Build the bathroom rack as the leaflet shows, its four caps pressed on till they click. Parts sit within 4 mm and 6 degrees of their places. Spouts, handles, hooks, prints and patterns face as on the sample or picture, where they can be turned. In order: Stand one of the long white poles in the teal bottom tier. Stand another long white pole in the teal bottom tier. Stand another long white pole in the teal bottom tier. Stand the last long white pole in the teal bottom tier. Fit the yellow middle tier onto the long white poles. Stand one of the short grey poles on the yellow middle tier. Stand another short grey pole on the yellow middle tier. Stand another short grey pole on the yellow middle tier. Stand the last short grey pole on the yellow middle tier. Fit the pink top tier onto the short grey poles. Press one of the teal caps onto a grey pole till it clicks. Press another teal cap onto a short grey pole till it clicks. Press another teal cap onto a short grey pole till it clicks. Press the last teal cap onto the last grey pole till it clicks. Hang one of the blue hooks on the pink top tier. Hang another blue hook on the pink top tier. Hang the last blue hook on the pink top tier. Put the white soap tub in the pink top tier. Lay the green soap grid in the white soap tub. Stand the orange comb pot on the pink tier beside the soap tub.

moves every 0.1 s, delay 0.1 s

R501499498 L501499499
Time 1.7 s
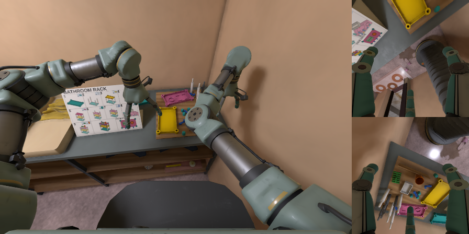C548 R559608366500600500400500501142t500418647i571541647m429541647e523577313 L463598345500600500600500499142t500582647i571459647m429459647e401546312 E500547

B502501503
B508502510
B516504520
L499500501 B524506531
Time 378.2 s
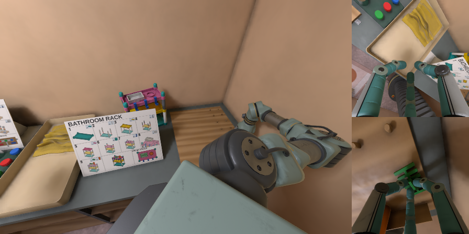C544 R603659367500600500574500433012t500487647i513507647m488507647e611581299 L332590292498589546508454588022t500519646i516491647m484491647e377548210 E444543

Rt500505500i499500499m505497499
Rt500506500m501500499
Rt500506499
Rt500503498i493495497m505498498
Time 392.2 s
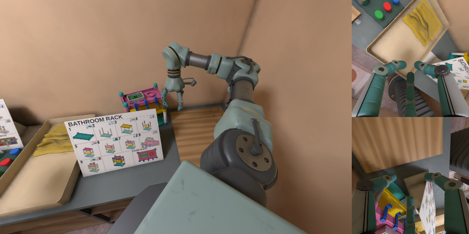C544 R504601377504599486445490417068t500458647i537521647m464521647e566550357 L332590291498589546508454588022t500519646i516491647m484491647e377547209 E444543

R560517472497500500500e549519468
R560517473497500499500e546519465
R560518473497500500500e545520461
R560517473497501500500e542516458
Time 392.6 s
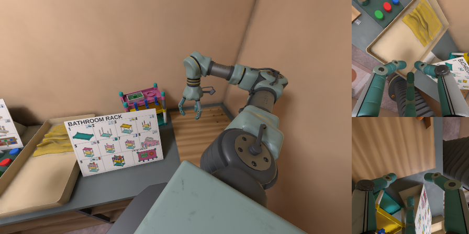C544 R525607367504598483444488418068t500458647i537521647m464521647e585556345 L332590291498589546508454588022t500519646i516491647m484491647e377547209 E444543

R560519472497501500500
R559520472498501499500
R559521473498501499500
R558524474498501499500e530506451
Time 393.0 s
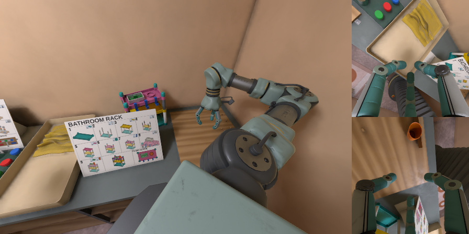C544 R546615358503598479443484419068t500458647i537521647m464521647e601562327 L332590291498589546508454588022t500519646i516491647m484491647e377548209 E444543

R557527475497501500500e525506453
R552531476e520508456
R547533478498500500500e515507462
R535534483498500499500e509509474
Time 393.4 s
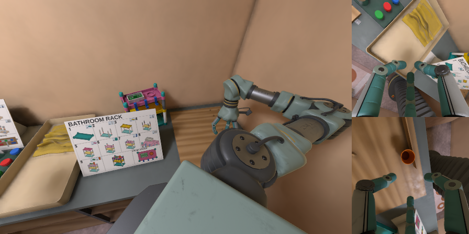C544 R566624349503597476442482420068t500458647i537521647m464521647e611564310 L332590292498589546508454588022t500519646i516491647m484491647e377548210 E444543

R523533489e503513486
R511528494
R505521497
R501512499
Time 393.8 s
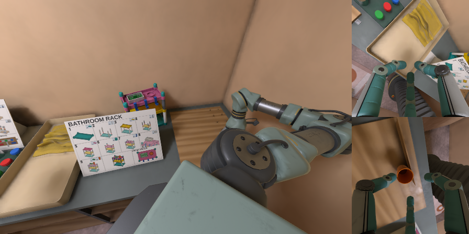C544 R576636344503596474442481421068t500458647i537521647m464521647e613568302 L332590292498589546508454588022t500519646i516491647m484491647e377548210 E444543

R501505499
hold
hold
hold
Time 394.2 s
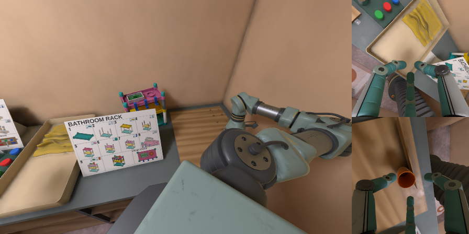C544 R576640344504597474442481421068t500458647i537521647m464521647e613570301 L332590292498589546508454588022t500519646i516491647m484491647e377548210 E444543

hold
hold
hold
R498499500
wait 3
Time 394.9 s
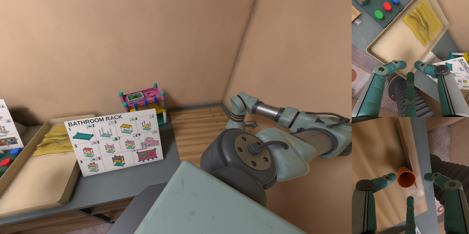C544 R576640344504597474442481421068t500458647i537521647m464521647e613570302 L332590292498589546508454588022t500519646i516491647m484491647e377548210 E444543

R500500499
R500505500500501500500
R500511501
R501518501
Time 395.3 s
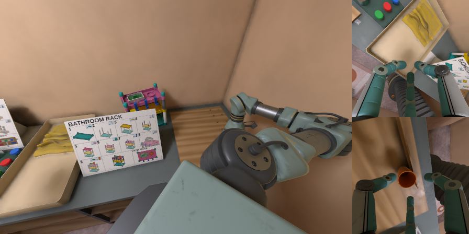C544 R576641345504597474442481421068t500458647i537521647m464521647e613570302 L332590292498589546508454588022t500519646i516491647m484491647e377548210 E444543

R501522500
R501520499
R500515499
R500508499e497510501
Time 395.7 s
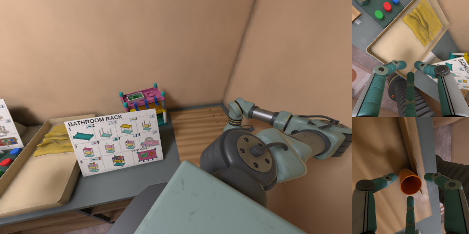C544 R576649345504596474442481421068t500458647i537521647m464521647e611574303 L332590292498589546508454588022t500519646i516491647m484491647e377548210 E444543

Re498506501
hold
hold
Rt500504500i496498500m504498500
Rt500505500i495497500m505497500
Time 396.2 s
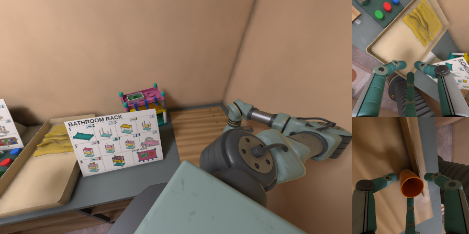C544 R576650345504597474442481421068t500458647i537521647m464521647e611576303 L332590292498589546508454588022t500519646i516491647m484491647e377548210 E444543

Rt500505500
Rt500505500i495497500m505497500
Rt500505500i495497500m505497500
Rt500505500i495497500m505497500
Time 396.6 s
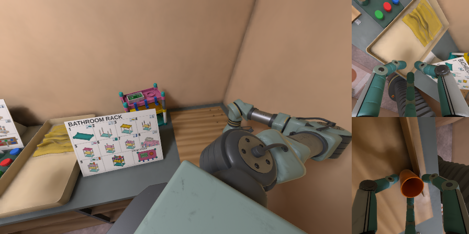C544 R576650345504597474442481421055t500464647i531518647m470518647e611576303 L332590292498589546508454588022t500519646i516491647m484491647e377548210 E444543

Rt500505500i495497500m505497500
Rt500505500i495497500m505497500
Rt500505500i495497500m505497500
Rt500503499i496498498m504498498
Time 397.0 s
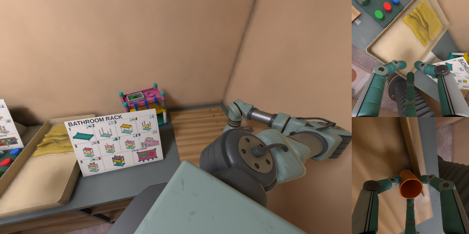C544 R576650345504597474442481421046t500469647i527515647m474515647e611576303 L332590292498589546508454588022t500519646i516491647m484491647e377548210 E444543

Rt500506497i491495496m508495496
Ri490495496m510494496
R500498498t500507498i491495497m509495497
R500492498
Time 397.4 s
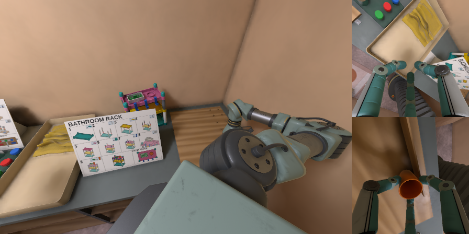C544 R576650345504597474442481421044t500469646i526515646m474514647e611576303 L332590292498589546508454588022t500519646i516491647m484491647e377548210 E444543

R499483499500502500500
R494470500500505500500t500506498
R487459502500510500500
R473453505500514500500e497491514
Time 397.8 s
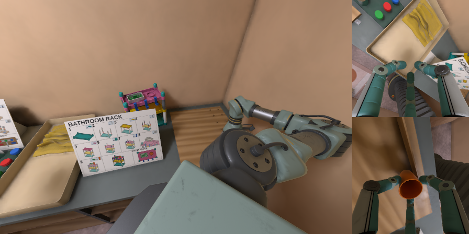C544 R575644346503597474439481423044t500469646i526515646m474514647e612573303 L332590292498589546508454588022t500519646i516491647m484491647e377548210 E444543

R462452509500517500500e491497524
R451455511500518500500e485501534
R446460512499518500500e481502540
R442465513499518501500e477504543
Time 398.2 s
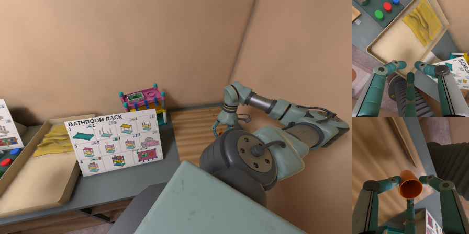C544 R561628349498597474424481437044t500469646i526515646m474514647e610571310 L332590292498589546508454588022t500519646i516491647m484491647e377548210 E444543

R441468514500518501500e471506546
R441468515500518500500e468503547
R441469516500518500500e464500548
R442469518500518500500
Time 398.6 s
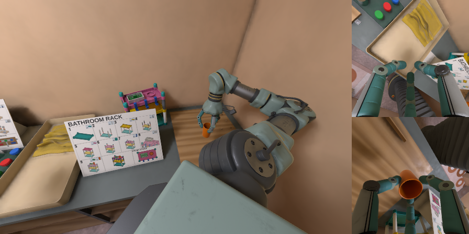C544 R539617355492596475412481455044t500469646i526515646m474514647e601572325 L332590292498589546508454588022t500519646i516491647m484491647e377548210 E444543

R443469521500518501500
R444469524500518501500
R445469526500518501500
R446469528500519500500
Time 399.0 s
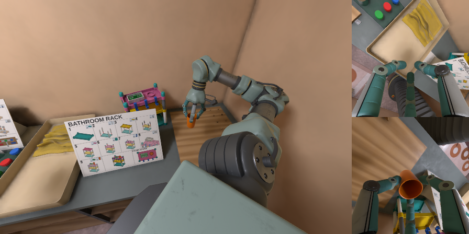C544 R519606363487596477405481476044t500469646i526515646m474514647e588568341 L332590292498589546508454588022t500519646i516491647m484491647e377548209 E444543

R447468529500519500500
R449468531501519500500
R450469533501518501500
R452469536501518501500
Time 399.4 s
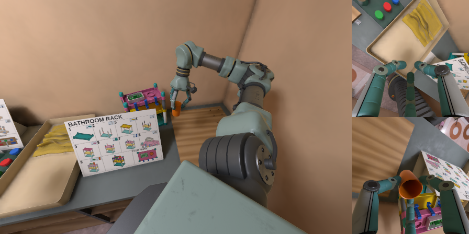C544 R500596375483597481402482498044t500469646i526515646m474514647e574553353 L332590291498589546508454588022t500519646i516491647m484491647e377548209 E444543

R452469538500518501500
R454469539500518500500
R455470540501518500500
R457471540501518500500
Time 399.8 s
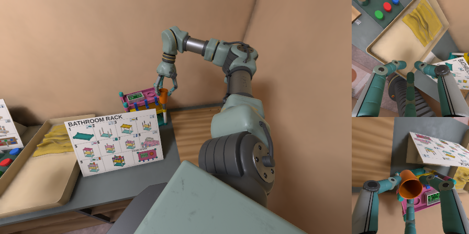C544 R483585389479597485404482520044t500469646i526515646m474514647e557539359 L332590291498589546508454588022t500519646i516491647m484491647e377548209 E444543

R459473539501517500500
R464477534501515501500
R470483529501512501500
R479491523501509501500
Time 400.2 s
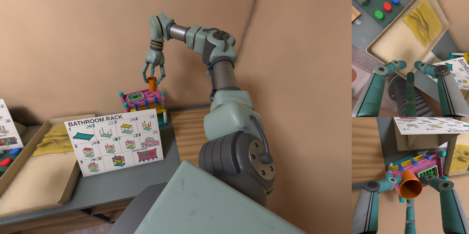C544 R469577404476597490410482539044t500469646i526515646m474514647e537530362 L332590291498589546508454588022t500519646i516491647m484491647e378547209 E444543

R486498519501507500500
R492507518
R495515518
R497525515
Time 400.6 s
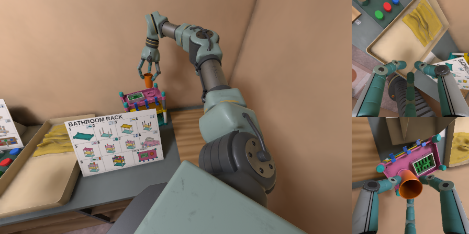C544 R464577412475597492413482546044t500469646i526515646m474514647e525529362 L332590291498589546508454588022t500519646i516491647m484491647e378547209 E444543

R499531510
R500529503
R501521499
R501511497
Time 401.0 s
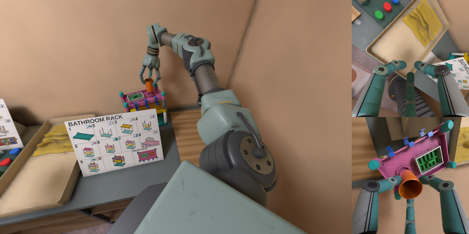C544 R463588416475597492413482546044t500469646i526515646m474514647e520534363 L332590291498589546508454588022t500519646i516491647m484491647e378547208 E444543

hold
R501500497
hold
hold
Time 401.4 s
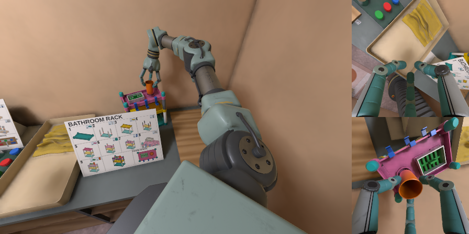C544 R463590416475597492413481545044t500469646i526515646m474514647e521536364 L332590291498589546508454588022t500519646i516491647m484491647e377547208 E444543

hold
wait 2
R502498496
R502498495
hold
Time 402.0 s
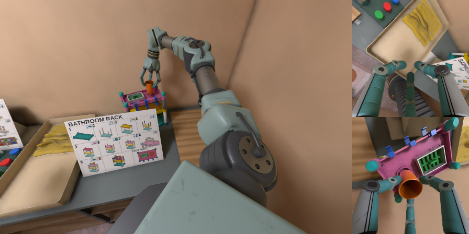C544 R463590416475597492413481546044t500469646i526515646m474514647e522536363 L332590291498589546508454588022t500519646i516491647m484491647e378547209 E444543

hold
hold
R501498497502500500500
R501499496504500500500
